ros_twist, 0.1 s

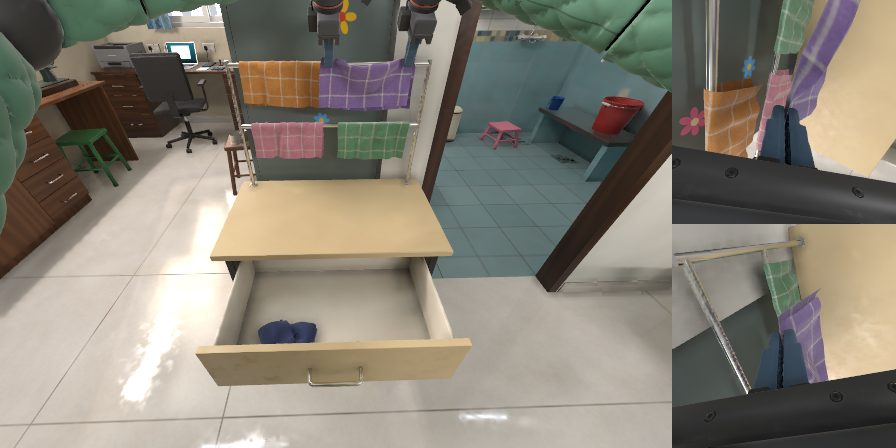R 955 -185 1240, 43 1 -90, -90 -2 -43, 2. L 949 18 1240, 44 1 -90, -90 -3 -44, 2. Base. Head 0 39. Camera 151 -1 1362, 77 0 -64, 0 -100 0

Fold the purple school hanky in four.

right_twist: {linear: {x: -0.010, y: 0.047, z: -0.122}, angular: {x: 0.00, y: 0.00, z: 0.00}}
right_gripper: {position: 0.003}
left_twist: {linear: {x: -0.010, y: 0.043, z: -0.123}, angular: {x: 0.00, y: 0.00, z: 0.00}}
left_gripper: {position: 0.003}
cmd_vel: {linear: {x: 0.000, y: 0.000}, angular: {z: 0.00}}
head: {pan: 0.00, tilt: 0.00}
